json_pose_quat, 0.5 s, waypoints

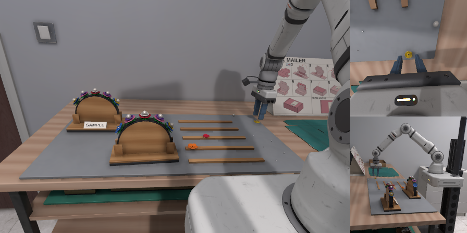R 628 -184 47, 0 -1 -100, 100 3 0, 34. Base. Camera -102 277 367, 91 -12 -41, -10 -99 5
{"arm": {"position": [0.628, -0.184, 0.047], "rotation": [0.002, 0.696, 0.718, -0.004], "gripper": 0.034}, "base": [0.000, 0.000, 0.000]}

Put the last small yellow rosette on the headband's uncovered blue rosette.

{"arm": {"position": [0.628, -0.184, 0.023], "rotation": [0.000, 0.696, 0.718, -0.003]}}
